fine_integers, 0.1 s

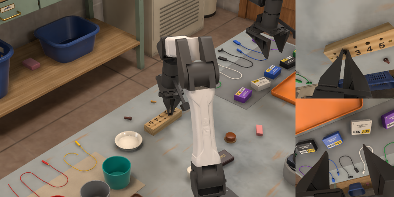R 398 -294 119, 3 4 -100, -6 100 4, 75. L 421 150 36, 19 -5 -98, 41 91 3, 8. Camera -591 941 1003, 67 -46 -58, -58 -82 -1
39824,-29364,11939,-971,31044,621,7500,42109,14996,3614,6219,28815,-178,806

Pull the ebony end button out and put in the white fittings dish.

39824,-29362,11939,-972,31043,621,7500,42062,15016,3875,6175,28616,-235,0
